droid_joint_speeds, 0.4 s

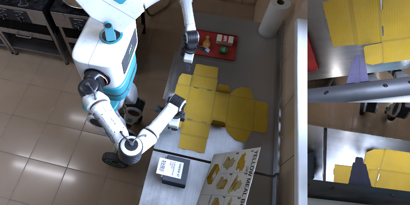R joints 92 45 -104 115 -93 78 -111, 401 -178 896, 0 0 -100, -2 100 0, 0. L joints 104 47 -117 117 -89 70 -111, 396 199 896, 0 0 -100, 2 -100 0, 0. Torso joints 387. Base. Camera 475 -759 2185, -14 47 -87, 97 25 -2

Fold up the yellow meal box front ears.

[-0.10, -0.03, -0.05, -0.05, -0.11, -0.08, 0.00, 1.00, -0.11, -0.04, -0.04, -0.05, -0.11, -0.08, 0.02, 1.00, 0.000, 0.000, 0.000, 0.000]
